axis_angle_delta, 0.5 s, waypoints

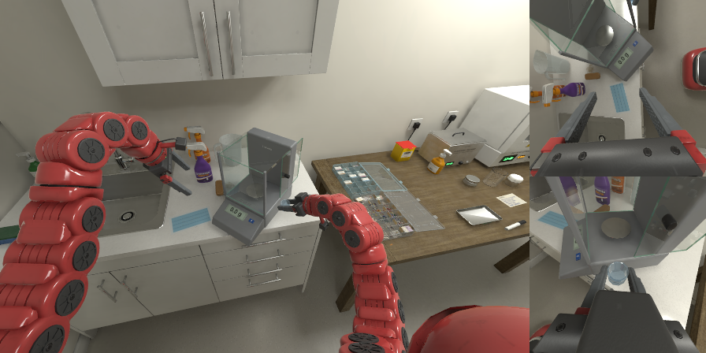R 690 -201 133, 67 38 -64, 50 -87 1, 36. L 698 120 313, 30 -32 -90, -95 -4 -30, 80. Camera 168 -17 754, 74 -15 -66, -20 -98 0

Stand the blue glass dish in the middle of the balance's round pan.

right position: 9.1 6.4 0.1; rotation: 0.26 -0.03 0.97 2.0; gripper: 2.6
left position: 0.0 0.0 0.0; rotation: 0.09 -0.98 0.18 0.1
